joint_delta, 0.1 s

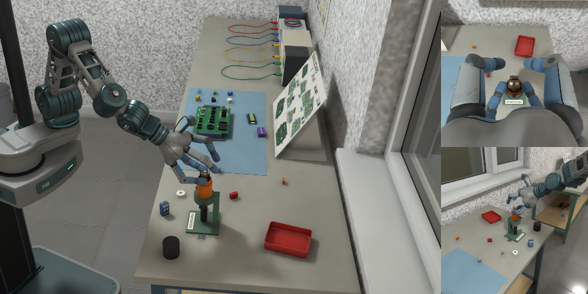R joints -73 92 20 114 -32 2 107, 641 160 212, 73 30 -61, -12 -82 -56, 56, tips 0 -38 158, 38 0 157, 0 37 157, -37 0 158. Torso joints 588. Camera 1153 -872 1059, -35 76 -56, 90 44 4

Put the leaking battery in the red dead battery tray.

R499500499501501500500497t500502500i498500500m500497500r502500500
